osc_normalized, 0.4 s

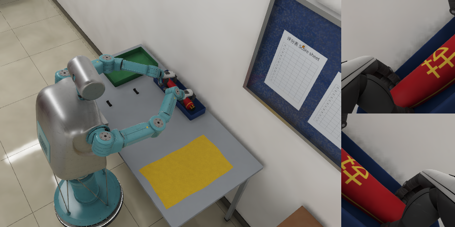R 757 -36 816, 20 1 -98, 98 3 20, 40, tips 16 12 124, 21 66 126, 4 67 126. L 750 147 816, 20 1 -98, -98 -3 -20, 39, tips 15 -15 125, 21 -69 126, 4 -70 126. Base. Camera -145 -1074 2324, 38 51 -77, 84 -55 5

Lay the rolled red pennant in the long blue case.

[-0.002, 0.001, -0.029, 0.000, 0.000, 0.000, -0.04, -0.006, -0.115, 0.019, 0.000, 0.174, 0.024, -0.001, 0.123, 0.015, -0.002, 0.001, -0.028, 0.000, 0.000, 0.000, -0.02, -0.013, 0.141, 0.023, 0.005, -0.141, 0.018, -0.002, -0.107, 0.016, 0.000, 0.000, 0.000]
